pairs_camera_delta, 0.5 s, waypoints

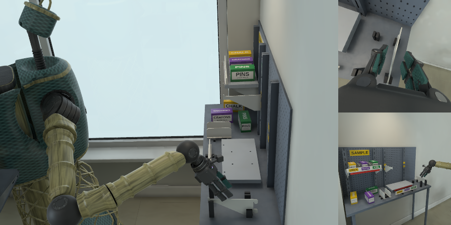R 218 306 1504, 64 69 32, -9 49 -86, 44. Base. Camera 1898, -9 -87 -48

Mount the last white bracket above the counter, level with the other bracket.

position x=-1 y=+6 z=-2 rotation rx=+0.0 ry=+0.1 rz=+0.1 | base forward=+0 left=+0 turn_left=+0.0
